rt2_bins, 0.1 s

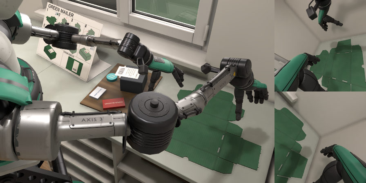R 716 -195 1018, 9 -30 -95, 91 41 -5, 96, tips 15 -12 123, 21 106 124, 4 106 125, -13 107 122, -28 104 102. L 521 3 1019, 13 -3 -99, -97 19 -13, 96, tips 15 12 123, 21 -106 124, 4 -106 125, -13 -107 122, -28 -104 102. Base. Camera 136 -596 1618, 31 68 -66, 91 -41 1

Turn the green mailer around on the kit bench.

0 128 128 127 128 128 128 0 128 128 128 128 128 128 128 128 128 128 128 128 128 128 128 128 128 126 128 128 128 0 128 128 128 128 128 128 128 128 128 128 128 128 128 128 128 128 128 128
